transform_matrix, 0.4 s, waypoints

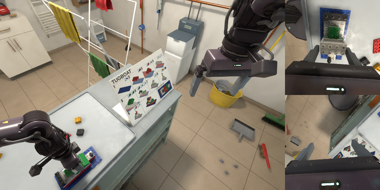R 387 -217 424, 0 0 -100, 0 100 0, 110. L 311 278 82, 0 0 -100, 73 69 0, 76. Base. Camera 133 -2 703, 66 -3 -75, -4 -100 0
right matrix: -1.000 0.000 -0.002 0.387 0.000 1.000 -0.001 -0.217 0.002 -0.001 -1.000 0.424; gripper: 0.110
left matrix: -0.688 0.726 -0.003 0.311 0.726 0.688 0.001 0.278 0.003 -0.002 -1.000 0.082; gripper: 0.076
base: 0.000 0.000 0.000

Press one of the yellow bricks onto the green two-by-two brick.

right matrix: -1.000 0.000 -0.001 0.387 0.000 1.000 -0.002 -0.217 0.001 -0.002 -1.000 0.424
left matrix: -0.682 0.731 -0.003 0.314 0.731 0.682 -0.001 0.279 0.001 -0.003 -1.000 0.125
